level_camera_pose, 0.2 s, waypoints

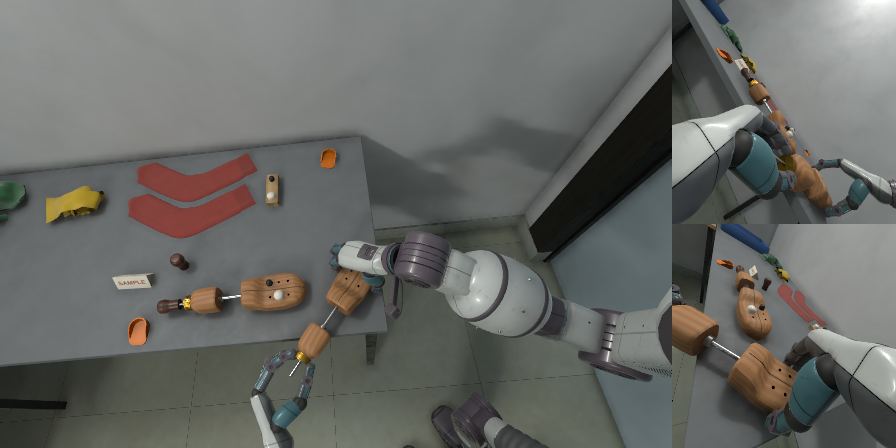R -14 785 293, -6 100 4, -83 -7 55, 77, tips 22 7 153, 30 105 155, 6 104 154. L -145 784 95, 56 0 83, 83 4 -56, 26, tips 23 -34 152, 34 -80 154, 9 -80 154. Base. Camera 813, -7 87 49, 100 8 0
R497696323494600504417493555077t500500500i500500500m500500500 L464696274556500583583504444026t500500500i500500500m500500500 B500500500

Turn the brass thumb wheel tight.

R497697324494600504417492555062t500532497i500481498m500488498 L464696274556498583571553453011t501475493i498512496m500511496
